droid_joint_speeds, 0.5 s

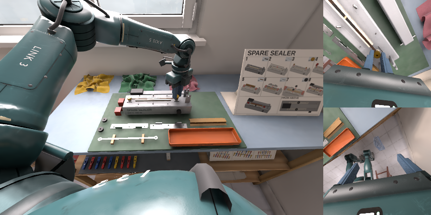R joints 143 70 -107 109 -61 115 -137, 337 -341 305, 0 1 -100, 0 -100 -1, 110. L joints 113 16 -122 78 -63 72 109, 530 87 100, 1 1 -100, 85 -53 0, 20. Torso joints 247. Base. Head 18 45. Camera 107 25 438, 67 22 -71, 31 -95 0

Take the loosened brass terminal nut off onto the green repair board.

[0.00, 0.00, 0.00, 0.00, 0.00, 0.00, 0.00, 0.00, 0.10, -0.06, -0.17, 0.00, 0.18, -0.11, 1.26, 1.00, 0.000, 0.000, 0.000, 0.000, 0.00, 0.00]
